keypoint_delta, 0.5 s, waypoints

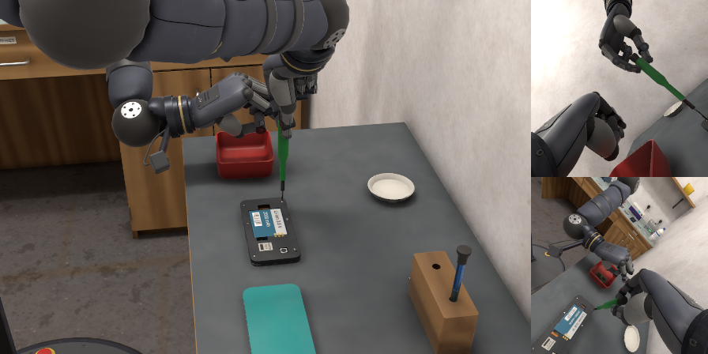R 23 469 830, 5 100 2, -25 -1 97, 1, tips 15 37 124, 16 61 125, 7 45 63, -10 43 56, -22 42 51. L 20 528 946, 85 49 20, -51 86 5, 0, tips 21 -44 81, 17 -48 124, 6 -44 74, -10 -40 66, -23 -38 60. Base. Camera 1489, 0 56 83, 100 1 0

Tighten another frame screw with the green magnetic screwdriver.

R496504504490500496514500485t503519493i503483494m500500500r500499500l501499501 L500500500t500500500i500500501m500500501r500500500l500500500 B500500500
